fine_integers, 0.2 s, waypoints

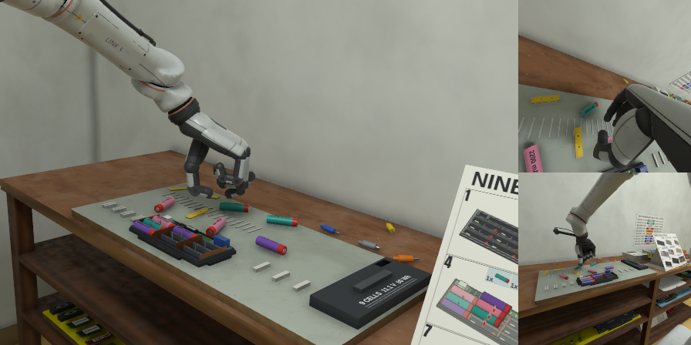R 681 54 61, -4 0 -100, 81 -58 -3, 10, tips 24 44 154, 25 90 157, 9 61 105, -14 57 94, -31 56 85. Base. Camera -110 -701 437, 74 61 -28, 64 -76 5
68138,5426,6101,-27819,-14326,531,1023,2449,4419,15450,2469,8995,15669,869,6150,10511,-1377,5706,9384,-3052,5575,8487,0,0,0

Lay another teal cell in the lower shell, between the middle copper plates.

69516,5923,6198,-25494,-18186,144,1041,2465,4353,15454,2453,9002,15639,830,6222,10523,-1381,5713,9313,-2997,5578,8405,-4,0,0
